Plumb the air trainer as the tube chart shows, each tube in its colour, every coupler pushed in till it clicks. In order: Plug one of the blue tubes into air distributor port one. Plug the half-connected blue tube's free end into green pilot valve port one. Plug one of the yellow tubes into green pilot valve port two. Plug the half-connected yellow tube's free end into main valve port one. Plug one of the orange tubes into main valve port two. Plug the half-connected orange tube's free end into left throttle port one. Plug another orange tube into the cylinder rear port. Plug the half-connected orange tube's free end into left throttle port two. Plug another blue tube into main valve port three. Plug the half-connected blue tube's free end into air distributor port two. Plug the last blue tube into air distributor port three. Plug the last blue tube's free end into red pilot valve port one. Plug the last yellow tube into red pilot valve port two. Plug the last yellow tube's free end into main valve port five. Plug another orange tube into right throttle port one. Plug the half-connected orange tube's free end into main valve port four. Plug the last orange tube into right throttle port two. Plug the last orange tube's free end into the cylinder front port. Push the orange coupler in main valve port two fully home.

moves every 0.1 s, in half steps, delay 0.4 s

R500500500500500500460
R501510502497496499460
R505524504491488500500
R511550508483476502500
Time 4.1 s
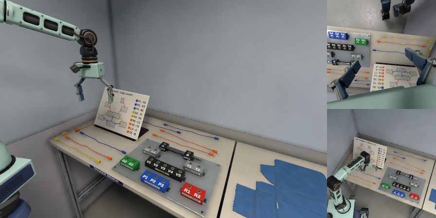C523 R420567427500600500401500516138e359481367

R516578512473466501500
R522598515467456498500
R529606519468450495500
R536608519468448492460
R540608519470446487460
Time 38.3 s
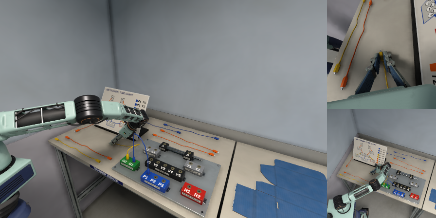C523 R422648461431571513519500598014e431559384

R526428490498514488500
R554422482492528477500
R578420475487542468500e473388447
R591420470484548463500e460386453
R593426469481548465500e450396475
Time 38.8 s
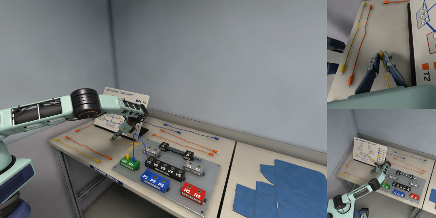C523 R425637460435574516525500597015e430547380

R594438468476548465500e447414504
R593454469471544464500e448436526
R589480471467540466500e462464546
R586506473464536467500e476490564
R579530465457530467500e484512578
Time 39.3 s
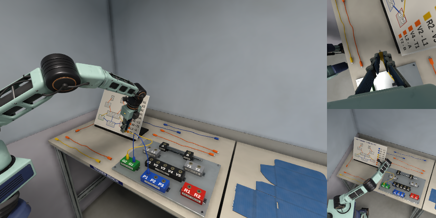C523 R449617452472593523564500577013e419519372

R569542455451526465500e486526586
R562534443447526465500e486534586
R551518435446526468500
R544508427443526472500
R539506426444524476500
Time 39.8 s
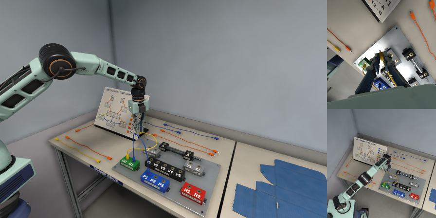C523 R471619442505599490585501552013e412517389

R532520434449522482500
R524536448458516486500
R512542468473510492500
R504536486486504496500
R501520497
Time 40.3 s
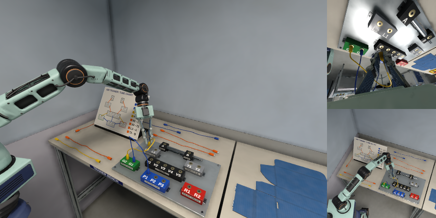C523 R484622423518579442595500530013e412534408

R500508500
hold
hold
hold
hold
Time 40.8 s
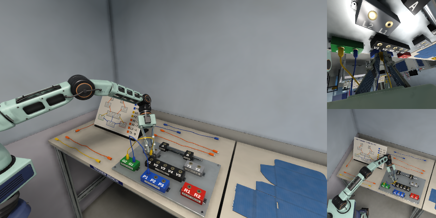C523 R485629419518570431597500526013e413545413

hold
R500502500493500492500
R500506500486500487500
R499508503481500486500
R501508502482500487500
R500510500489500492500
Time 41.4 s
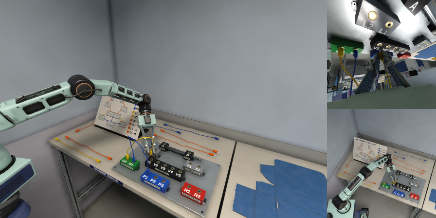C523 R485629419519570431597500526013e412545413

R500510500
R500514500
R500516500
R500516500
R500512500
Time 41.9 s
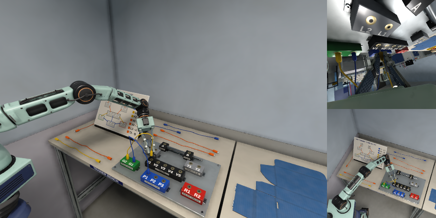C523 R485631419525558422596493526013e410553419

R500512500
R500512500
R500514500
R500518500
R500522500
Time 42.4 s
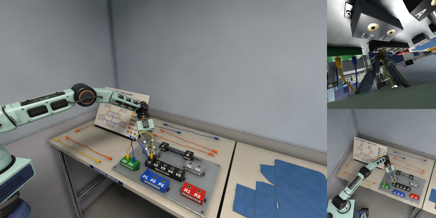C523 R485635419525558423596493526013e411556419

R500524500
R500524500503500501500
R500518500
R500508500
R500500500e506486490
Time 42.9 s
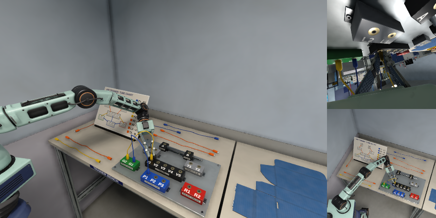C523 R485637419525557422596493526013e410559420

hold
hold
R500500500
hold
R500500500500500500514
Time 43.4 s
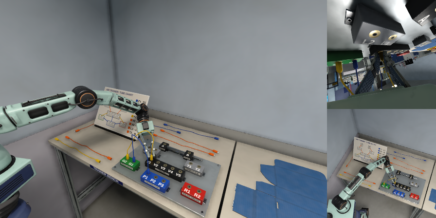C523 R485638419525558422596493526013e411558419

hold
hold
hold
R498498501
R495488512
R492472527
